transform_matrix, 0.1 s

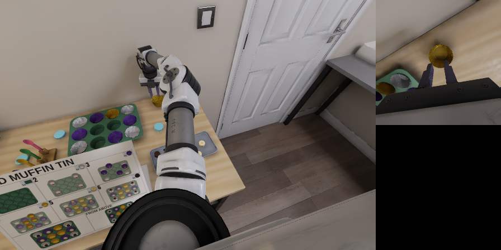R 934 -33 86, 0 0 -100, -20 -98 0, 26. Base. Head -16 52. Camera 242 -21 668, 59 -17 -79, -28 -96 0
matrix: 0.979 -0.202 -0.001 0.934 -0.202 -0.979 -0.001 -0.033 -0.001 0.001 -1.000 0.086; gripper: 0.026
base: 0.000 0.000 0.000
head: -0.281 0.908

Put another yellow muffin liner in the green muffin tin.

matrix: 0.979 -0.202 0.001 0.938 -0.202 -0.979 -0.003 -0.041 0.002 0.003 -1.000 0.078
